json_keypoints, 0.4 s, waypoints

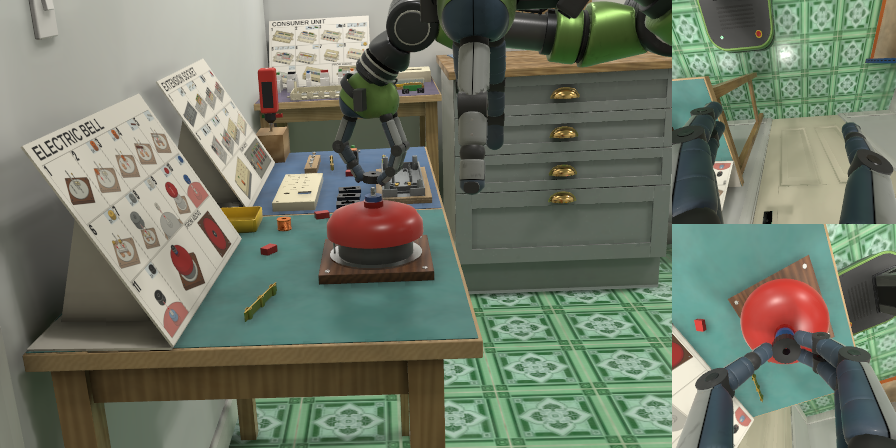R 500 -263 965, 1 0 -100, -94 35 0, 22, tips 0 -20 145, 12 19 146, -12 20 146. L 410 290 1115, 0 0 -100, 17 98 0, 126, tips 0 75 145, 12 -74 147, -12 -74 147. Base. Camera 489 917 1255, 6 -95 -30, -100 -4 -6
{"right": {"points": [499.4, -263.3, 1084.9, 519.8, -270.7, 965.0, 480.3, -256.0, 964.8], "thumb": [0.0, -19.6, 144.5], "index": [11.5, 19.1, 146.4], "middle": [-11.5, 20.2, 146.5]}, "left": {"points": [410.2, 289.4, 1234.7, 423.1, 361.8, 1114.9, 397.7, 217.9, 1114.4], "thumb": [0.0, 75.2, 145.4], "index": [11.5, -74.1, 146.5], "middle": [-11.5, -74.1, 146.5]}, "base": [0.0, 0.0, 0.000]}

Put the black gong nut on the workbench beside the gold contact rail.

{"right": {"points": [501.7, -262.9, 1092.3, 514.5, -267.7, 972.3, 489.1, -258.3, 972.3], "thumb": [0.0, -10.5, 141.5], "index": [11.5, 10.9, 144.3], "middle": [-11.5, 11.2, 143.5]}, "left": {"points": [410.4, 289.3, 1234.6, 423.3, 361.7, 1114.9, 397.9, 217.8, 1114.3]}, "base": [0.1, 0.1, 0.000]}
